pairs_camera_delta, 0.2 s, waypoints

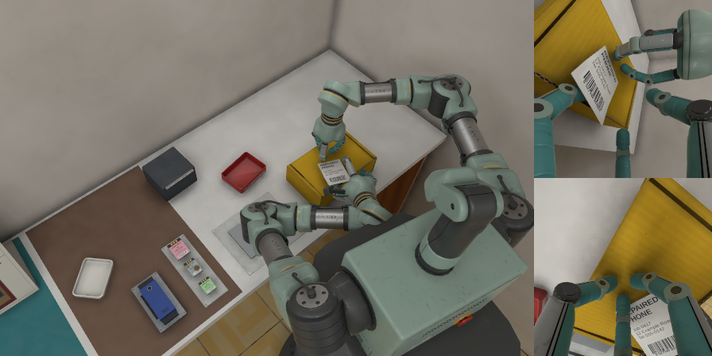R 178 -82 1384, -1 56 83, 65 63 -42, 19, tips 0 -16 146, 16 8 147, -15 9 147. L 235 -18 1301, -11 -51 85, -35 -78 -51, 68, tips 0 39 147, 43 -24 145, -33 -19 146. Base. Camera 1195, 0 -56 -83

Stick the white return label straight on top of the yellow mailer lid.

R: position x=+1 y=+1 z=+1 rotation rx=-0.2 ry=+0.3 rz=-0.2 grip=+6 thumb thumb_x=+0 thumb_y=-6 thumb_z=+2 index index_x=+2 index_y=+0 index_z=+1 middle middle_x=-1 middle_y=+0 middle_z=+0 | L: position x=-39 y=+29 z=-36 rotation rx=+0.0 ry=-0.2 rz=-0.2 grip=-3 thumb thumb_x=+0 thumb_y=+0 thumb_z=+0 index index_x=-5 index_y=+2 index_z=+1 middle middle_x=-1 middle_y=+0 middle_z=+1 | base forward=+0 left=+0 turn_left=+0.0
